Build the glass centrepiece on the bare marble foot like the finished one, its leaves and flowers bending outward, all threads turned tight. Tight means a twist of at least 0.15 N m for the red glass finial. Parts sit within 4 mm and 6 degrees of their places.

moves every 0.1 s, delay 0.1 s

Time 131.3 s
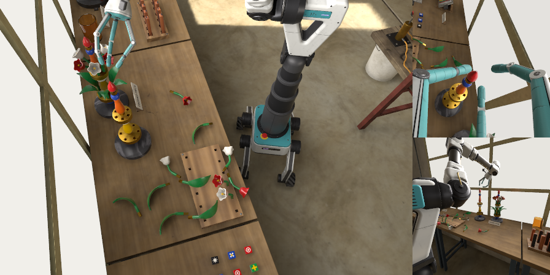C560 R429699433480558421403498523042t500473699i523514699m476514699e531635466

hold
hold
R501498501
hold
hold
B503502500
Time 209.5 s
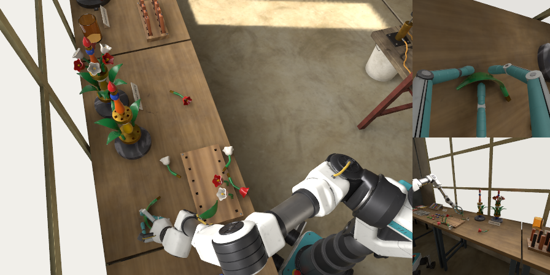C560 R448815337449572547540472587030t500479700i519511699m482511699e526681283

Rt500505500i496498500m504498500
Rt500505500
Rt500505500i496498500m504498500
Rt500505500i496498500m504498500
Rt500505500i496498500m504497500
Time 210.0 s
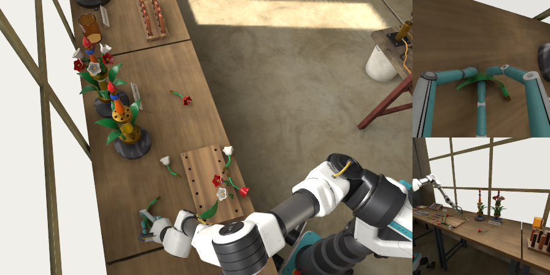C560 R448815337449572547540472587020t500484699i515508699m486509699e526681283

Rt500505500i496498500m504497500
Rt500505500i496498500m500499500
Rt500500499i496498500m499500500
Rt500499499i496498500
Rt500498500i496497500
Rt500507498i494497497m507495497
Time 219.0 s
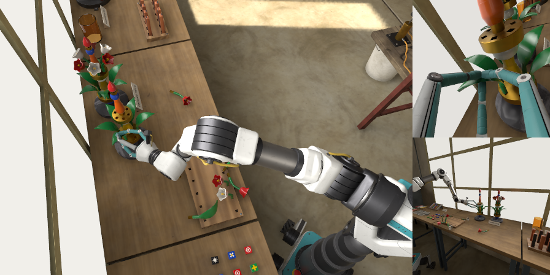C560 R423774407427530562555578528003t500495698i504503698m489508699e513669343

Rt500502499i495499498m508496497
Rt500499500i501500500m499500500
Rt500499500i501501500m499501500
Rt500498500i501501500m499501500
Rt500498500i502502500m499501500
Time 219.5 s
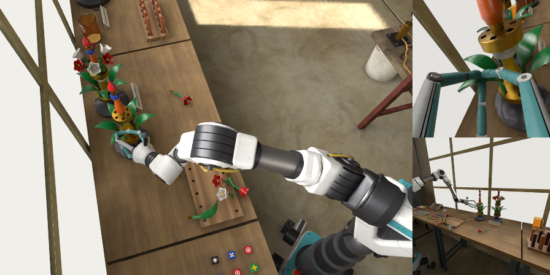C560 R423774407429530564556578526007t500494698i506503698m487509699e513670340

Rt500492500i507504500m496502500
Rt500489501i510506501m493503500
Rt500490501
Rt500494501i505503501m497500500
Rm500499500
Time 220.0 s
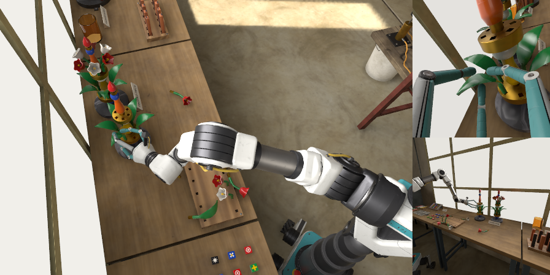C560 R423774407429530564556578526027t500482699i516510699m480513699e513670340

Rm502498500
Ri501500500
Rm502499500
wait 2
R510494492
R519490484500499500500
R526485476503497500500e507486487
R526479472507493499500t500498500i501501500m499500500
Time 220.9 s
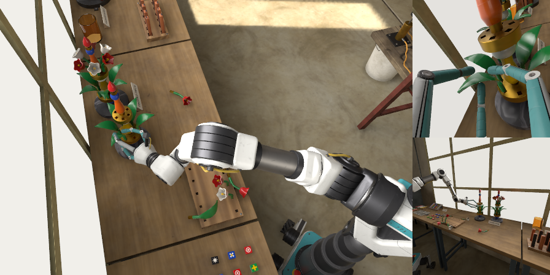C560 R424773406429530564556578526028t500480699i517510700m482511699e513668338

R516468468513486498500
R503457464519480497500t500499500e511484471
R489448460522477497500e513483470
R479445458523476496500e514484472
R475445456524475496500e514484475
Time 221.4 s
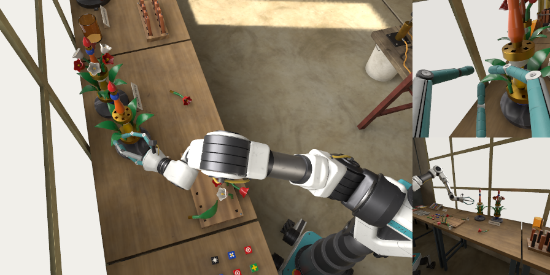C560 R429759390418521553551569552030t500478700i518511700m481511699e519660327

R475448454525473495500e514485479
R480454452525471495500e512488483
R486461451526470494500e511490486
R492470451526469494500e509493490
R497477451526468494500
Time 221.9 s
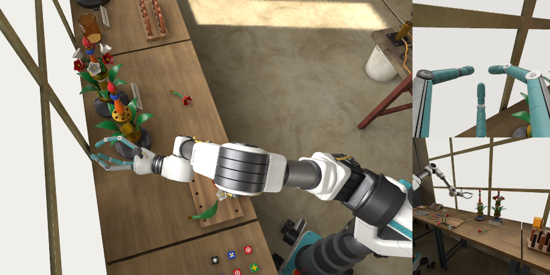C560 R418738368404513523526540588030t500479700i518511700m481511699e526652317

R502486453525467493500
R507493455524467492500
R513501458523467491500e499503496
R519508461523467491500e497505496
R526515465522467490500
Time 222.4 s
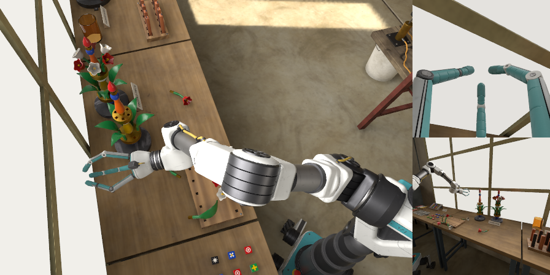C560 R418733346404523482483504598030t500479700i518511700m481511699e530650311

R531521469522466489500
R537527474521466488500
R542533479520466487500
R548538485519467485500e484523496
R552542489518467484500
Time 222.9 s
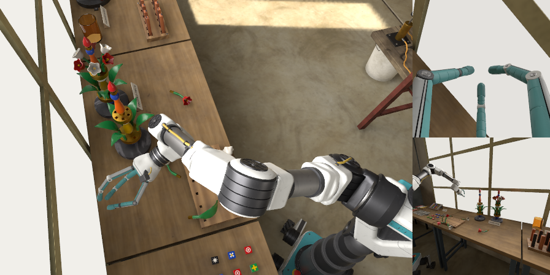C560 R430742331424545453441483579030t500479700i518511700m481511699e528654307

R555543495517468483500
R557545500515469483500
R557545505514471482500
R558545509513472482500
R558544513513474481500e483538495
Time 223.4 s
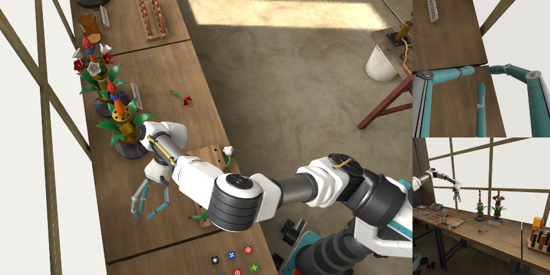C560 R457765327468574441407487534030t500479700i518511700m481511699e522665303

R558543516512475481500
R558540522511477481500
R558537527511478481500
R556535528510479480500
R552533526510480480500
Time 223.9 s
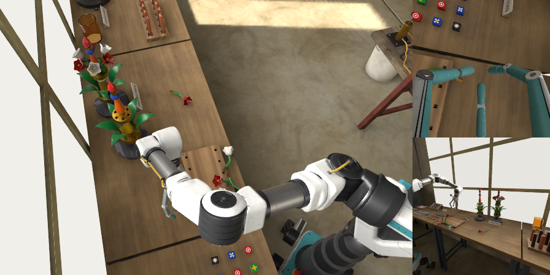C560 R485785336510587451401511498030t500479700i518511700m481511699e516681300

R543531519510482480500
R532528512509485482500e495544493
R520518505506490487500e497531496
R510509502e497516502
hold
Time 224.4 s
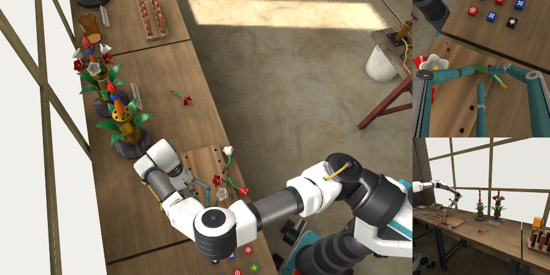C560 R503798345544584469411539478030t500479700i518511700m481511699e514699296

hold
hold
R506506498501500500500
R511513496
R514519494
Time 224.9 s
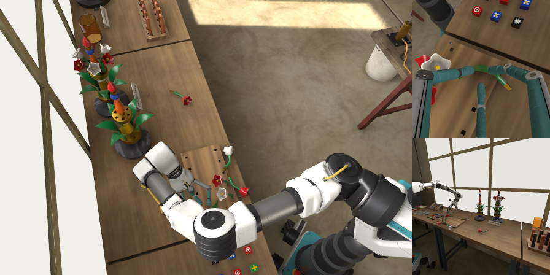C560 R504799345546584470412541477030t500479700i518511700m481511699e514700295

R514520493501500501500
R513519494
R512516495
R508510496
hold
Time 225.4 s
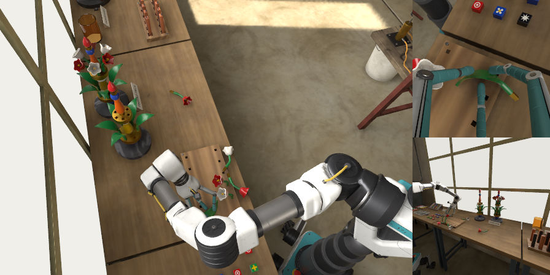C560 R509807342546584472411541478030t500479700i518511700m481511699e515704292

hold
Rt500503500i498498500m502499500
Rt500505500i496497500m504498500
Rt500505500i496497500m504498500
Rt500505500i496498500m504498500
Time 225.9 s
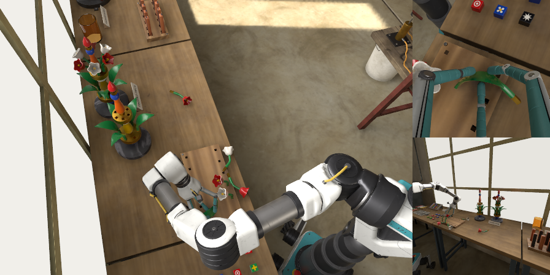C560 R510809342546584472411541478023t500482699i516509700m484509699e515705291

Rt500505500i495498500m504498500
Rt500505500i496498500m504498500
Rt500505500i496497500m504498500
Rt500505500i496497500m500499500
Rt500499500i496497500
